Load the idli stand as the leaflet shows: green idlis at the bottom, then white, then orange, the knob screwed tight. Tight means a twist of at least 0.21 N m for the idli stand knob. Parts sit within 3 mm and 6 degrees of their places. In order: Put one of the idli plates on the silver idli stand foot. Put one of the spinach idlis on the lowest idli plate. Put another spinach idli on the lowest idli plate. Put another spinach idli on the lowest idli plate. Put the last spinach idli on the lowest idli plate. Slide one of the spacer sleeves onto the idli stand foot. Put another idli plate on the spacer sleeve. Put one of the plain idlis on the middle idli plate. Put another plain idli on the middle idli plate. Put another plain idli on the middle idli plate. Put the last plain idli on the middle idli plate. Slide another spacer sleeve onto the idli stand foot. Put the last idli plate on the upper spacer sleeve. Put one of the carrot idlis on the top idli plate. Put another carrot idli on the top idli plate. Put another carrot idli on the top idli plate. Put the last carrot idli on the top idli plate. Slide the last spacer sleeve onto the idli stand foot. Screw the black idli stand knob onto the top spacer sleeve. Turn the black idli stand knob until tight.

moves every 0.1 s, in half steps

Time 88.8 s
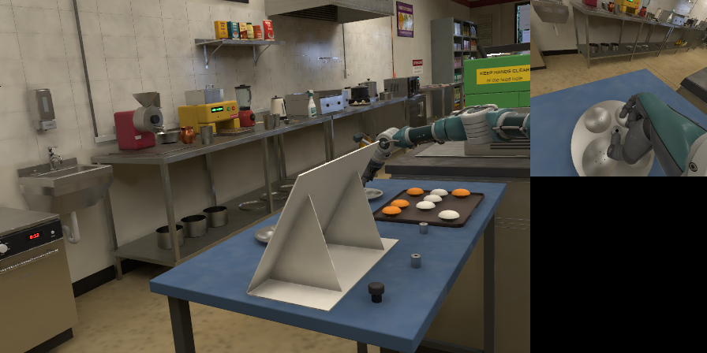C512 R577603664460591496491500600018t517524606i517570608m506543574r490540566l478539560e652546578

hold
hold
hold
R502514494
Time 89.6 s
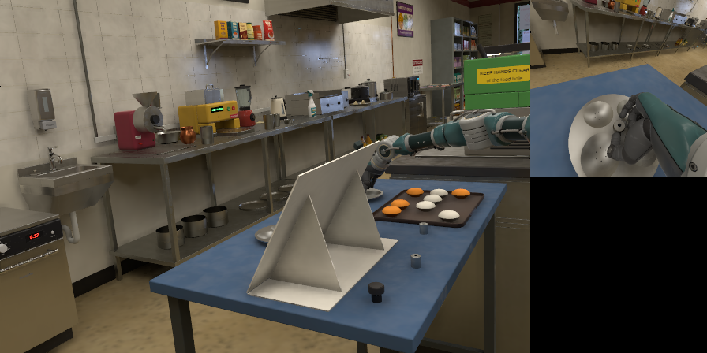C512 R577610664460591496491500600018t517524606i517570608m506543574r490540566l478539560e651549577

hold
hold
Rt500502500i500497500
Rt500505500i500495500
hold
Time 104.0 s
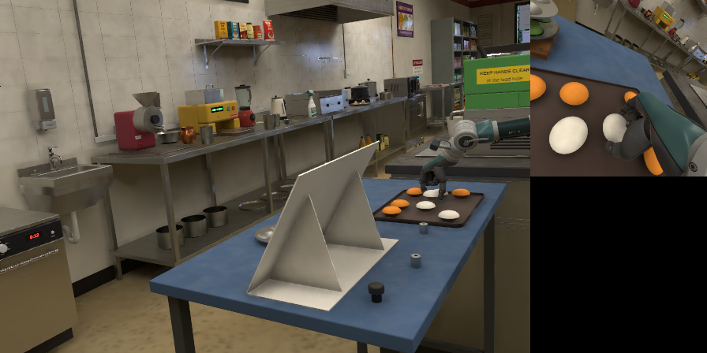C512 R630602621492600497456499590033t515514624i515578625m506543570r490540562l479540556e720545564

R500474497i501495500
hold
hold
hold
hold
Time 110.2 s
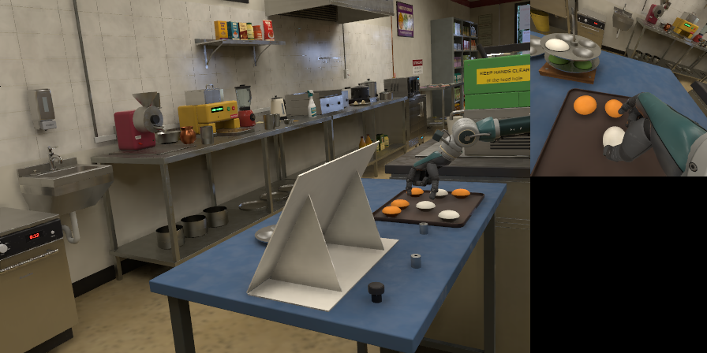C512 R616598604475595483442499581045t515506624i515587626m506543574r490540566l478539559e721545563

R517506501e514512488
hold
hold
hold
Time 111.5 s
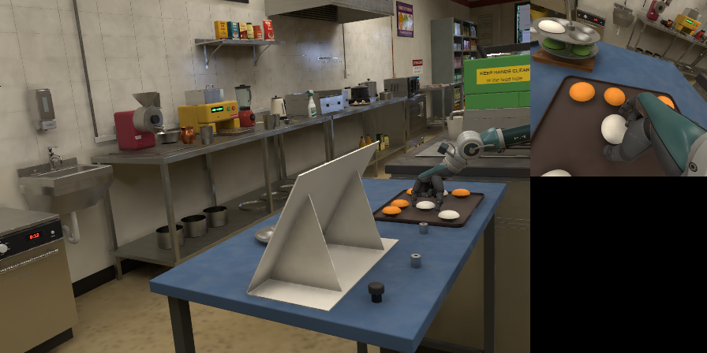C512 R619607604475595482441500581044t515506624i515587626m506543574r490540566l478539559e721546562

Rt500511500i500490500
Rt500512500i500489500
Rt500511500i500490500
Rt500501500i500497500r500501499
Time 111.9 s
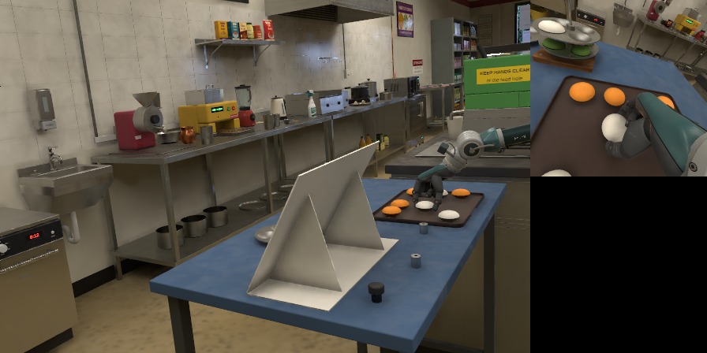C512 R619607604475595482441500581033t515514625i515580626m506543574r490540566l478539559e721546562

Rm500500497r500500497l501500498
R500490497i501497499
R500478497t501505499i501495499m500500497r500500497l501500497
R501468496m500500497
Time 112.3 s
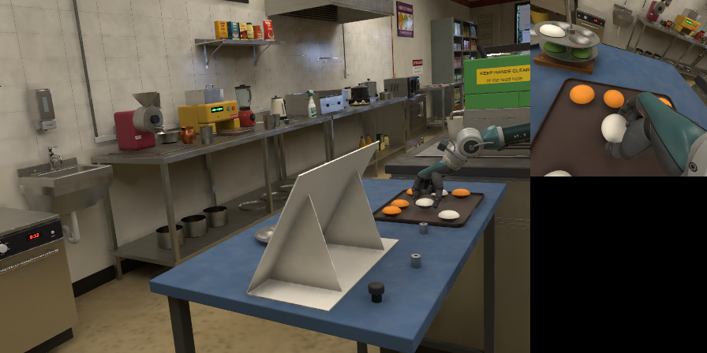C512 R619604604475595482441500581034t515512624i515579625m506543570r490540563l479539557e722546562

R502462497
R501466498t500505500r499501498l500501499
R500482497
hold
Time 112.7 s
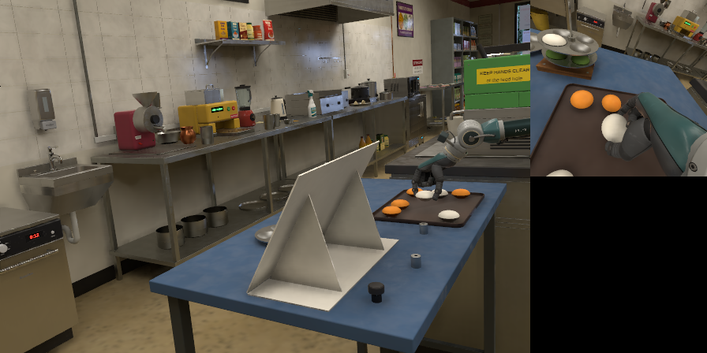C512 R619599604475595482441500581034t515513624i515579625m506543569r490541561l479540555e722546561

hold
hold
R479492501
R455486506
R429480511
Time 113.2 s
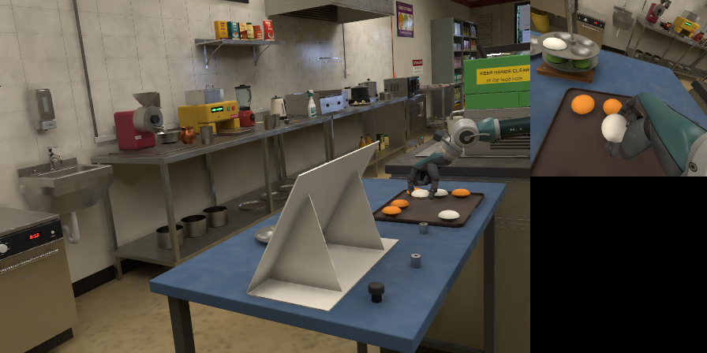C512 R614598605475595482441500581034t515513624i515579625m506543569r490541561l479540555e718545564

R411474515
R399468516
R395468515e404466540
R395468515500498500500
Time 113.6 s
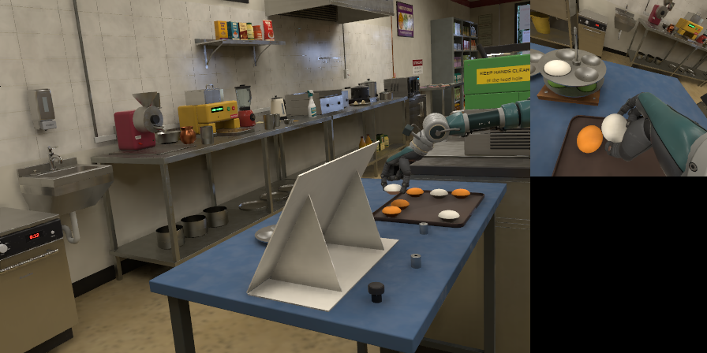C512 R596593608475595482441500581034t515513624i515579625m506543569r490541561l479540555e699538574

R395466515502496501500
R395468515502492501500
R394468517502490501500
R394466520502488501500
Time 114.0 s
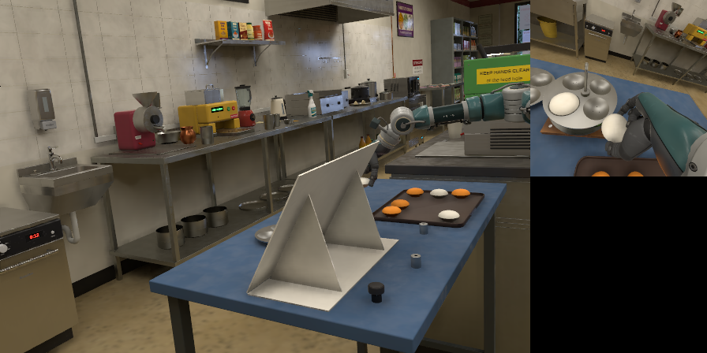C512 R570586613476595480437500577034t515513624i515579625m506543569r490541561l479540555e677533579

R396468521502486501500
R399474520502486501500e382496490
R404484520502488501500
R432508513502492501500
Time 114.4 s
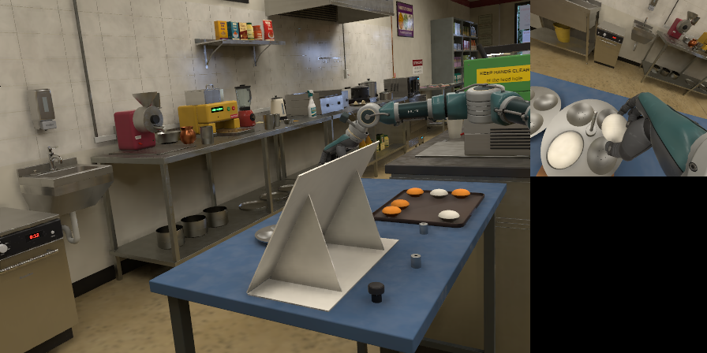C512 R550581618478595478430500571034t515513624i515579625m506543569r490541561l479540555e651532577

R466532504
R493534502
R501524498
R502514497
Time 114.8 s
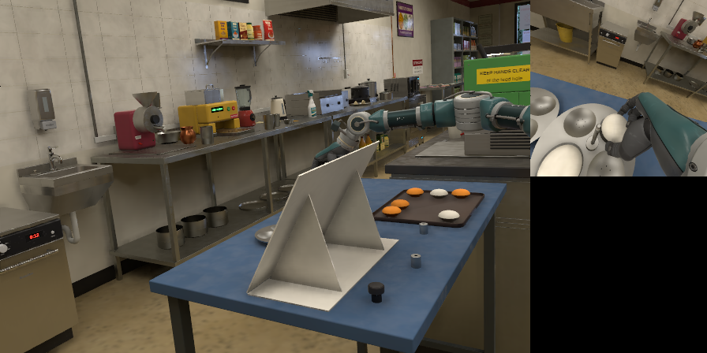C512 R543587619478595478428500569034t515513624i515579625m506543569r490541561l479540555e645536576

hold
Rt502505500i500496500
hold
Rt501503500i500497500
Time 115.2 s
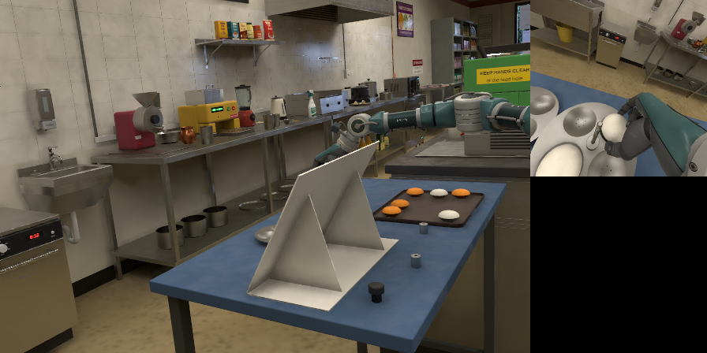C512 R542588619478595478428500570034t516513624i515580625m506543569r490541561l479540555e645536576

Rt499501500i500498500
R501498496t499499500i501500500
Rt499498500i500501500
Ri500502500
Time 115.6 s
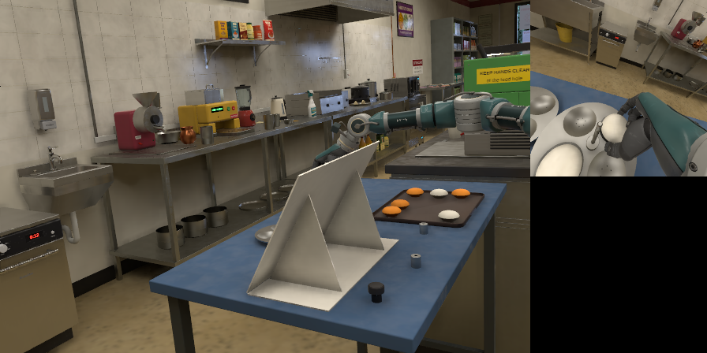C512 R542588619478595478428500570036t515511624i515580625m506543569r490541561l479540555e645536576

Rt500497500i500503500
Rt500495500i500506500m500500501r500500501l500500501
Rm500500503r500500502l500500502
Rm500500504r500499503
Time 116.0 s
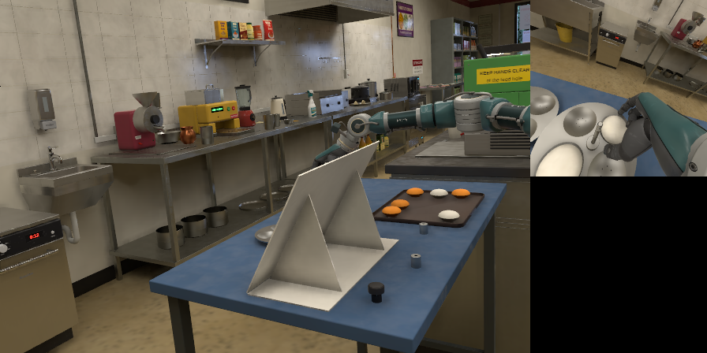C512 R542588619478595478428500570043t515507625i515586625m506543570r490541562l478540556e645536576

Rm500500504r500500502l500500502
Rr500500502
Rr500500502l500500501
R501492496
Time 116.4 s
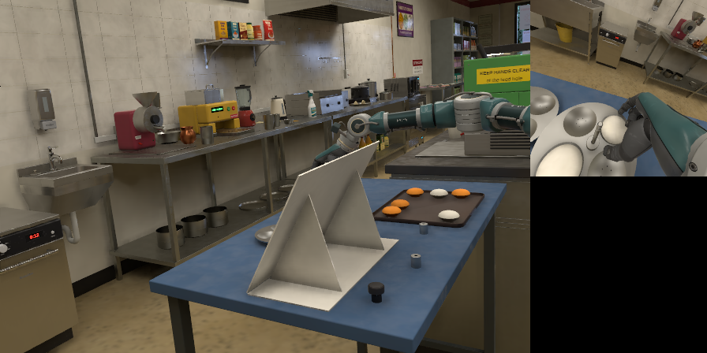C512 R542588619478595478428500570044t515506624i515587625m506543574r490540565l478540558e645536576

R502474497l501499501
R508458499
R542462504501502498500
R578478510502504497500l500500501
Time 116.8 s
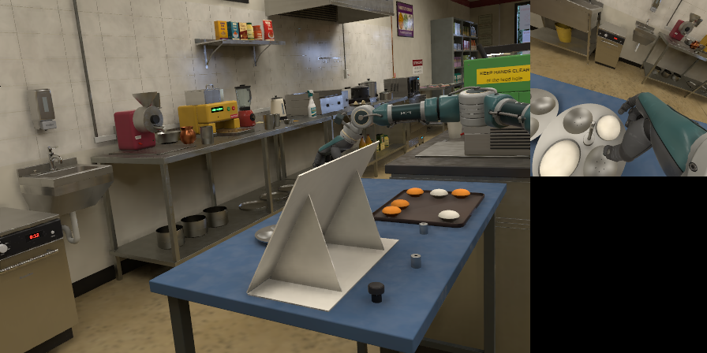C512 R548581620479595479429500570044t515506624i515587625m506543574r490540566l479539559e649533577

R602496515502508497500
R608512517504510495500
R606522516505512494500
R605522515503512492500e587502499
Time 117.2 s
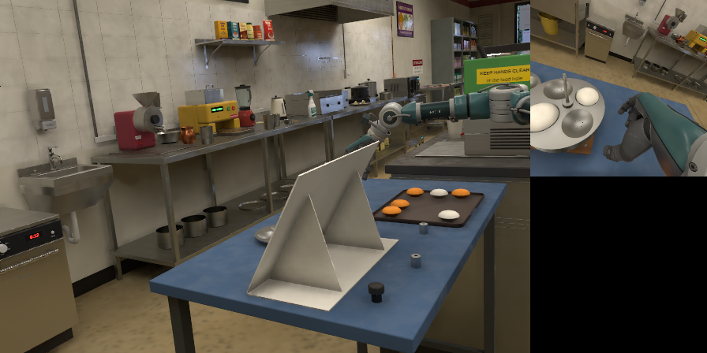C512 R572584625481597484435500576044t515506624i515587625m506543574r490540566l478539560e671533579

R606522513505514491500
R607520514505514491500
R607522514505514491500
R606522516506514492500
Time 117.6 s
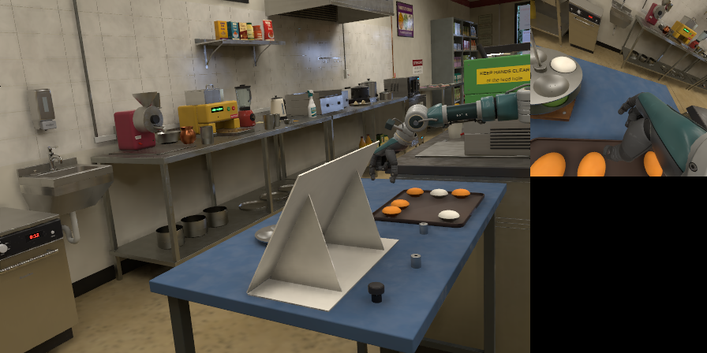C512 R595589629485598489444501583044t515506624i515587625m506543574r490540566l478539560e689535577

R606522516506514492500
R606522516505514491500
R606522516503512492500
R606520516505512494500
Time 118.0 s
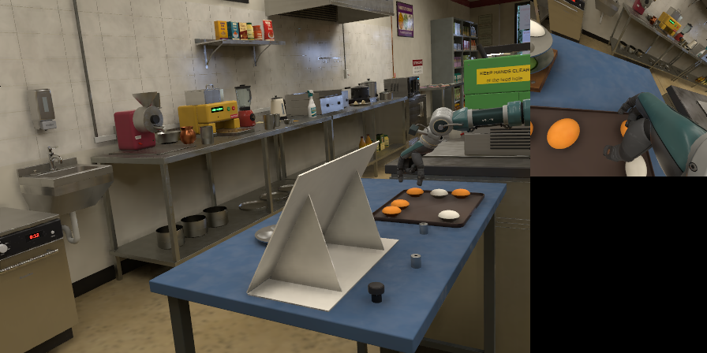C512 R619594633490599494452500588044t515506624i515587625m506543574r490540566l478539560e705540572

R605522515505510494500
R599520513504506495500
R581516512
R560512508
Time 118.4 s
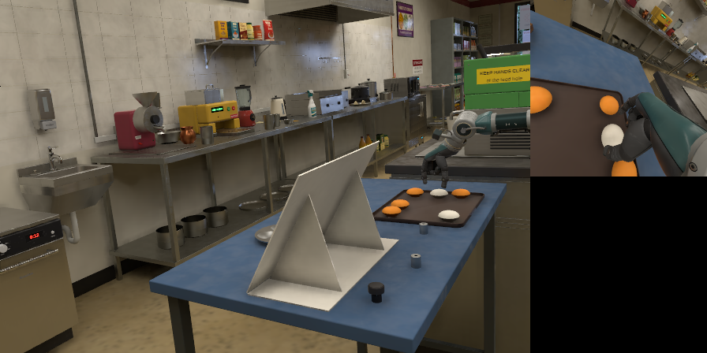C512 R637598637492600497456499590044t515506624i515587625m506543574r490540566l478539560e718544565

R530506503
R510500500
hold
R500498497500502500500
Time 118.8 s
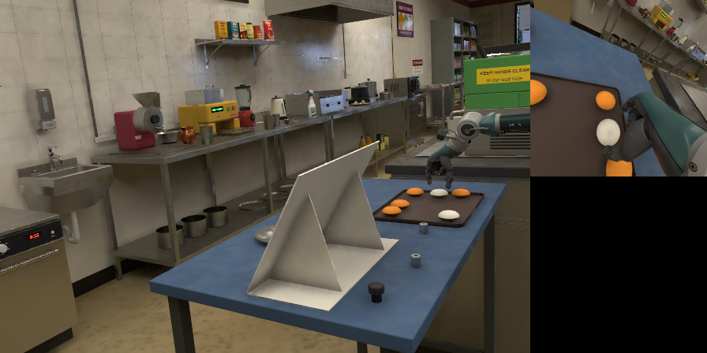C512 R641599637492600497456499590044t515506624i515587625m506543574r490540566l478539560e720545563

hold
hold
R501516496
R501534496
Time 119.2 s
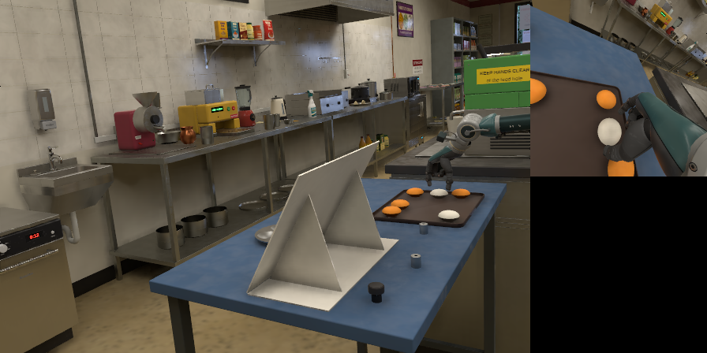C512 R641602637492600497456500590044t515506624i515587625m506543574r490540566l478539560e720545564

R500538497
R500530497
R500516497
hold
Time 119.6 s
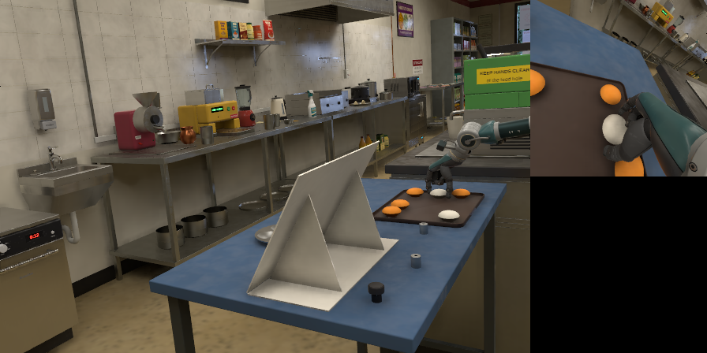C512 R640607637492600496456500590044t515506624i515587625m506543574r490540566l478539560e719545564

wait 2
Rt500505500i500494500
Rt500511500i500489500
Rt500511500i500488500
Rt500510500i500495500
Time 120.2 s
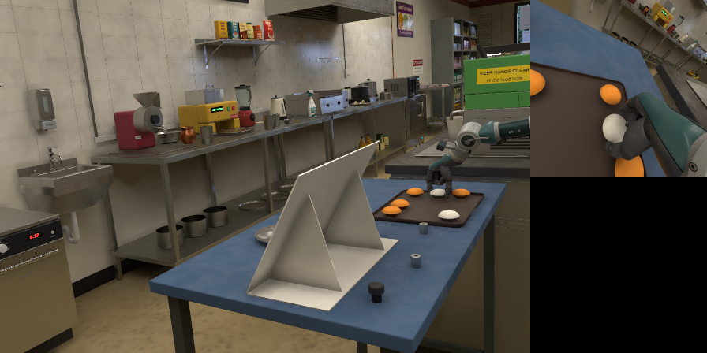C512 R641607637492600496456500590034t515512625i515579626m506543574r490540566l478539560e719545564

Rt500500499l501500499
Rt500501499i500496499m500500498r500500498l501500498
R501492496t500501500m500500497r500500497l500500497
R501480496t500505500i500495499m500500497r500500497
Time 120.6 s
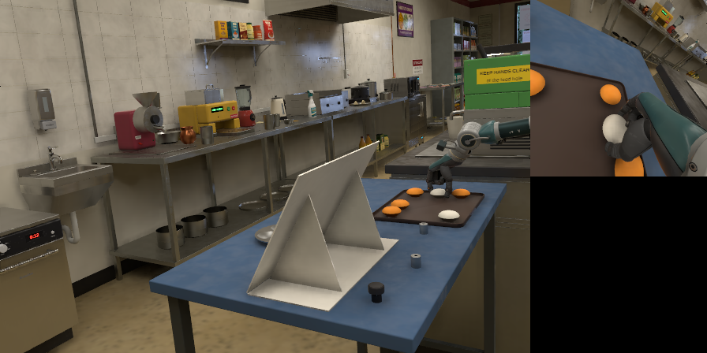C512 R641607637492600496456500590034t515512624i515577625m506543572r490540564l479539558e719545564

R501466498m500500497r500501497l500500498
R501458498
R500466497
R498482496
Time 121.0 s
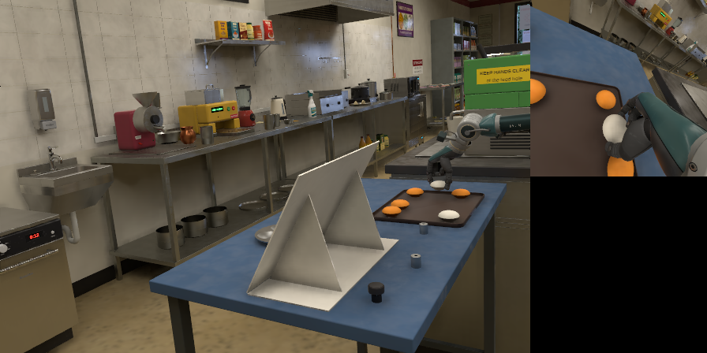C512 R641600637492600497457499590033t515512624i515577625m506543569r490541561l478539556e720545564

hold
R500498497
hold
R490496493
R473490486
